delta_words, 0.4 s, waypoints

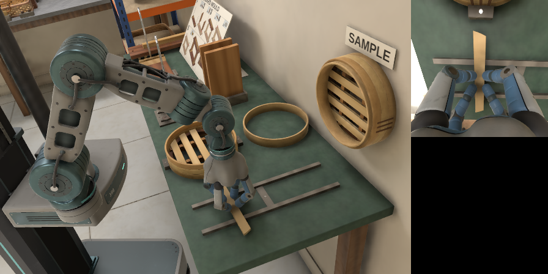R -37 691 648, 1 100 0, 90 -1 -43, 23, tips 0 -21 156, 21 0 155, 0 21 155, -21 0 155. Base. Camera 720, -9 59 80, 99 15 0

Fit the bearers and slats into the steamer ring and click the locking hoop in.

R up 3 tipaway 0 close 15t500511495i482500491m500482491r517500491 B500500500
